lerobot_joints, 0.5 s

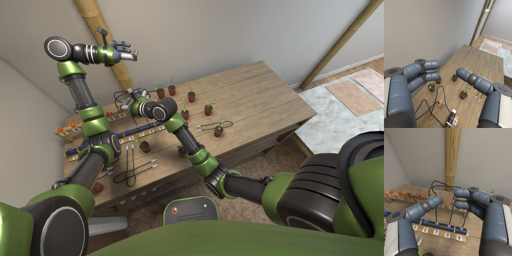R joints -37 17 110 33 -62 69, 597 199 1208, 86 40 -31, 46 -88 12, 20, tips 0 -19 129, 12 18 130, -12 18 130. L joints 14 42 92 87 -107 54, 721 154 1346, 67 -67 -31, -70 -71 0, 27, tips 0 23 129, 12 -22 130, -12 -21 131. Torso joints 718. Base. Camera 102 -7 1707, 50 -7 -86, -13 -99 0
{"right_j1.pos": -36.9, "right_j2.pos": 17.0, "right_j3.pos": 109.8, "right_j4.pos": 32.9, "right_j5.pos": -62.3, "right_j6.pos": 69.0, "right_grip.pos": 16, "right_thumb_x.pos": 0.0, "right_thumb_y.pos": -19.1, "right_thumb_z.pos": 129.4, "right_index_x.pos": 11.5, "right_index_y.pos": 18.1, "right_index_z.pos": 130.5, "right_middle_x.pos": -11.5, "right_middle_y.pos": 17.9, "right_middle_z.pos": 130.5, "left_j1.pos": 13.8, "left_j2.pos": 42.1, "left_j3.pos": 91.9, "left_j4.pos": 86.8, "left_j5.pos": -106.6, "left_j6.pos": 53.9, "left_grip.pos": 22, "left_thumb_x.pos": 0.0, "left_thumb_y.pos": 23.0, "left_thumb_z.pos": 129.2, "left_index_x.pos": 11.5, "left_index_y.pos": -21.6, "left_index_z.pos": 130.5, "left_middle_x.pos": -11.5, "left_middle_y.pos": -21.4, "left_middle_z.pos": 130.6, "t1.pos": 717.7, "forward.pos": 0.0, "left.pos": 0.0, "turn_left.pos": 0.0}

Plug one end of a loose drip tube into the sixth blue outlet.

{"right_j1.pos": -37.4, "right_j2.pos": 17.2, "right_j3.pos": 109.6, "right_j4.pos": 32.3, "right_j5.pos": -62.2, "right_j6.pos": 69.3, "right_grip.pos": 16, "right_thumb_x.pos": 0.0, "right_thumb_y.pos": -18.8, "right_thumb_z.pos": 129.7, "right_index_x.pos": 11.5, "right_index_y.pos": 17.7, "right_index_z.pos": 131.1, "right_middle_x.pos": -11.5, "right_middle_y.pos": 18.4, "right_middle_z.pos": 131.2, "left_j1.pos": 14.3, "left_j2.pos": 42.0, "left_j3.pos": 92.0, "left_j4.pos": 87.2, "left_j5.pos": -106.8, "left_j6.pos": 53.9, "left_grip.pos": 22, "left_thumb_x.pos": 0.0, "left_thumb_y.pos": 23.6, "left_thumb_z.pos": 129.4, "left_index_x.pos": 11.5, "left_index_y.pos": -22.5, "left_index_z.pos": 130.8, "left_middle_x.pos": -11.5, "left_middle_y.pos": -22.0, "left_middle_z.pos": 130.9, "t1.pos": 717.7, "forward.pos": -11.8, "left.pos": 44.4, "turn_left.pos": -0.1}
